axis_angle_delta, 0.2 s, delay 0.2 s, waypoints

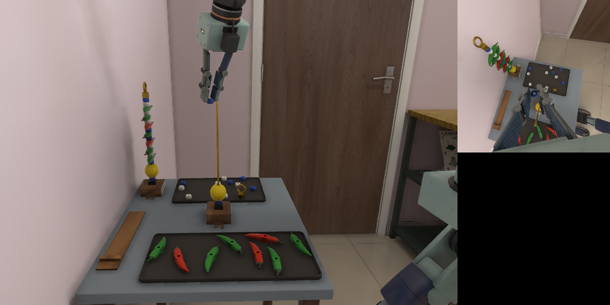R 555 -295 1071, 17 -39 -90, -92 -39 0, 16. Camera 598 501 1170, -10 -95 -30, -99 11 0

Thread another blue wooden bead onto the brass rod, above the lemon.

position: -1.2 6.3 2.9; rotation: 0.01 0.01 -1.00 12.8; gripper: 1.1
